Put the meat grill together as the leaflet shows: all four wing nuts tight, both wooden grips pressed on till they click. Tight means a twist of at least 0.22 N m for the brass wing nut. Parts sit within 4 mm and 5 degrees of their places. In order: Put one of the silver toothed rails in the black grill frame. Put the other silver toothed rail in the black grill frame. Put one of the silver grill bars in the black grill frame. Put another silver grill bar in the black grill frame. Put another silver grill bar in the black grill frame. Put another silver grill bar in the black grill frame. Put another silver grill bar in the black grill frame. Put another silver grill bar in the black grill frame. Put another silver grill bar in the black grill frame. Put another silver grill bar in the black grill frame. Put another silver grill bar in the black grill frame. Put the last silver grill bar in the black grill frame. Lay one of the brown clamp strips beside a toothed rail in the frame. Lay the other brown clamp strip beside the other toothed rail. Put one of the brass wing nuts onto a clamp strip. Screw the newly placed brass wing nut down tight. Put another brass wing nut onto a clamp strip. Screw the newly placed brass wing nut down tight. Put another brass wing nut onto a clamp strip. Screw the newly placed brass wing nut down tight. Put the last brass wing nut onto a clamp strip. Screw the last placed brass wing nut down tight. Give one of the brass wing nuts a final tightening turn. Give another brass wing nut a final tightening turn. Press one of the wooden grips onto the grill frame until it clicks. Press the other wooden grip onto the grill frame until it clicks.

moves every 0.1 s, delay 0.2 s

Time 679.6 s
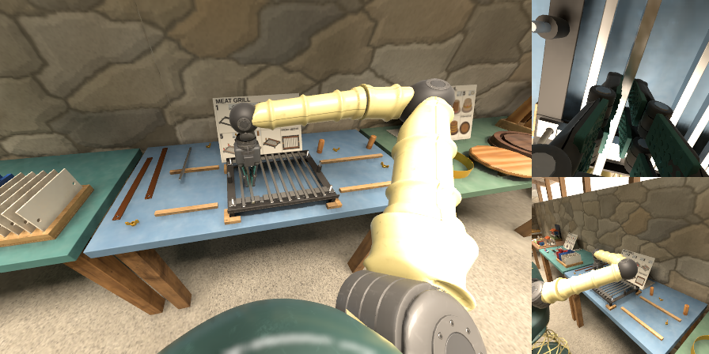C541 R483609373499600500598501519010e603540370 E469541

R500503499
R500504499
R499504500
R499505500
R500506500
R500505499
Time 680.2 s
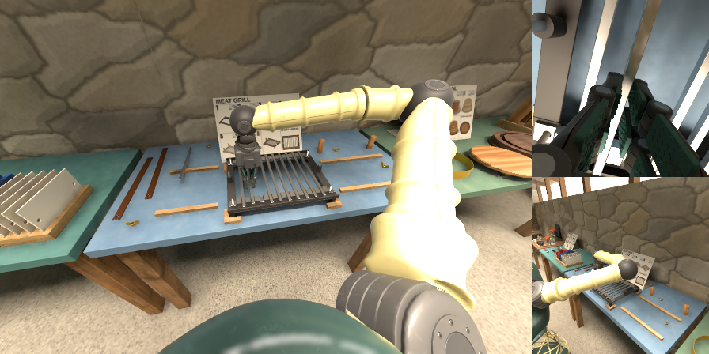C541 R482611373499600500598501519010e603541371 E469541

R499504499
hold
hold
R499500500500500500511
hold
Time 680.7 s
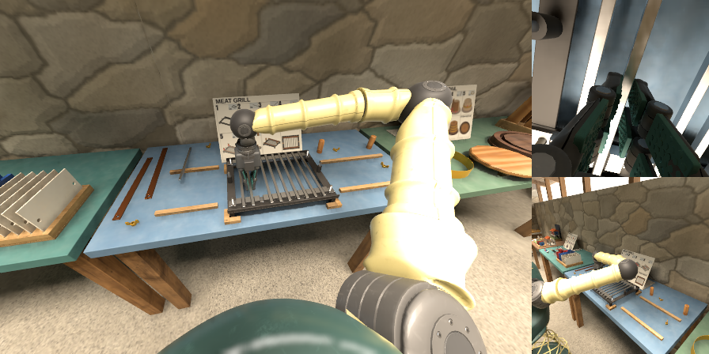C541 R483613373500600500598500518010e603541371 E469541

hold
R500500499
R500493499
R499480500500501500500
R493469505500507500513
